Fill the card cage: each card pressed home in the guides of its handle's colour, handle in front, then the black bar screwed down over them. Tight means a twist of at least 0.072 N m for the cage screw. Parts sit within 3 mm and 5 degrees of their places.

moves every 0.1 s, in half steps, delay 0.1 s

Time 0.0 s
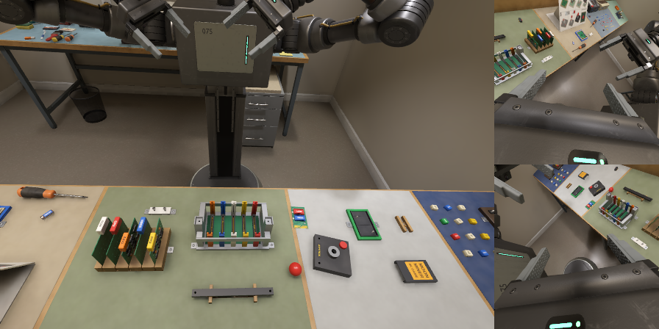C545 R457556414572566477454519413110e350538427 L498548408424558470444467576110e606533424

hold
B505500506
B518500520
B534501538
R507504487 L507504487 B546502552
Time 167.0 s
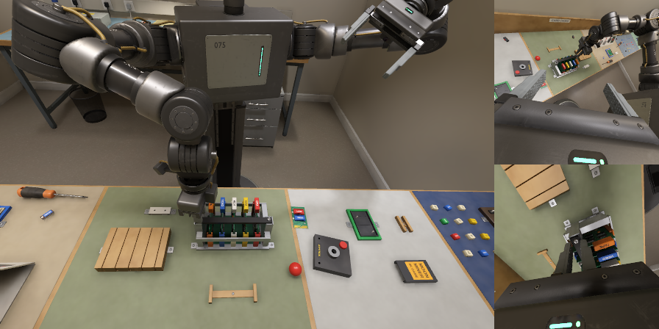C545 R481630331500600500510500599016e427537350 L568544381434558452427467560110e645545451

R604494503500418500500e603486511
R612500506500412500500e611492516
R612500506500412500500
R610500506500412498500
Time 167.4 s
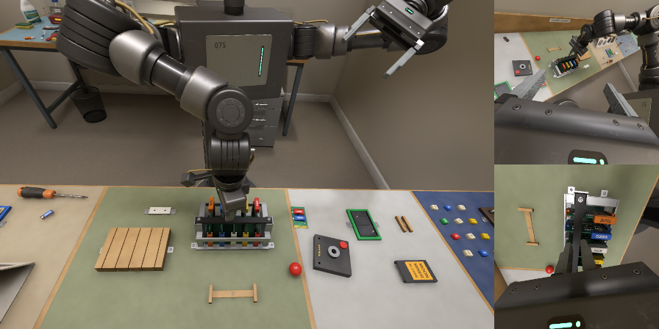C545 R500628332500600500458500591016e447533353 L568544381434558452427467560110e645545451

R602502505500416498500
R582512503500432500500
R560522503498452500500
R528530500498476500500
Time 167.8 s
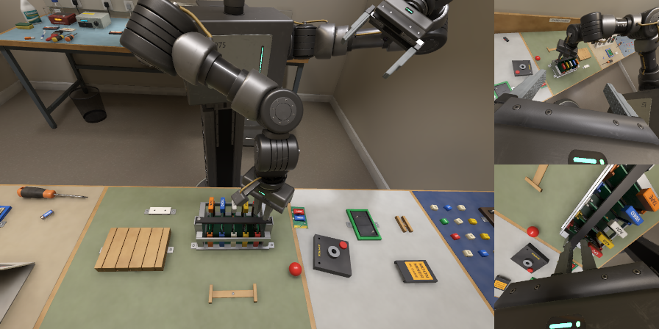C545 R521629333500600501415499553016e468535359 L568544381434558452427467560110e645545451

R508526499
R496518498500500498500
R498506500
hold
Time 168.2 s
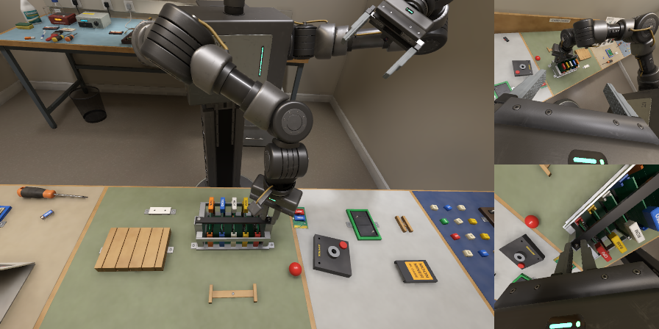C545 R524634333500600500410500544016e472538359 L568544381434558452427467560110e645545451

hold
hold
hold
R498498500500500500484
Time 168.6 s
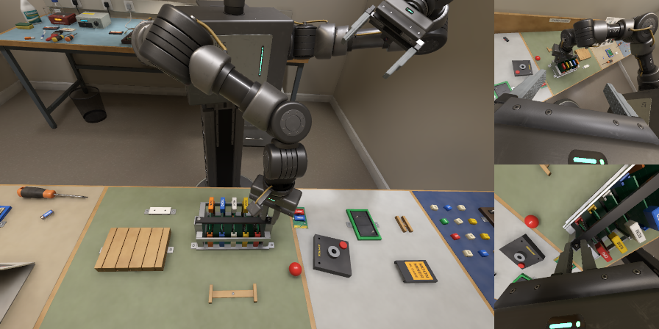C545 R525634333500600500410500544016e472538359 L568544381434558452428467560110e645545451

hold
hold
R500500500
R500500500500504500500
